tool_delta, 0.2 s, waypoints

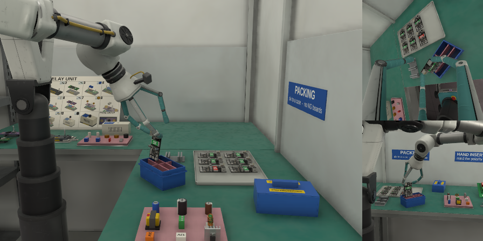R -70 209 903, 50 79 36, -64 62 -46, 55, tips 0 -35 199, 29 17 199, -29 17 199. Camera 1162, 0 20 98, 100 0 0

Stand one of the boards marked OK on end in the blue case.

R500519496500498499498i499500500m502500500
